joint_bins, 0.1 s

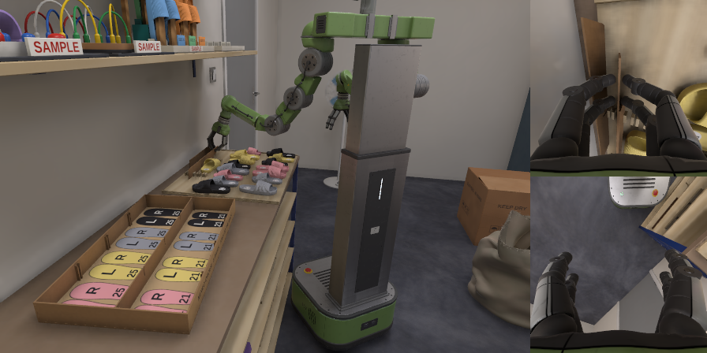R joints -9 -54 90 82 105 165 24, 356 -155 163, 0 0 -100, 0 100 0, 126, tips 18 -74 147, 18 74 147, -18 74 147, -18 -74 147. L joints 30 26 0 82 136 111 167, 546 511 56, 19 27 -94, -55 -77 -33, 8, tips 18 12 146, 18 -12 147, -18 -12 146, -18 12 146. Torso joints 759. Base. Camera -1197 992 575, 85 -38 -36, -40 -91 1

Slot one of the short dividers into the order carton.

128 128 128 128 128 128 128 255 128 128 128 128 128 128 128 128 128 128 128 128 128 128 128 128 128 128 128 16 128 128 128 128 128 128 128 128 128 128 128 128 128 128 128 128
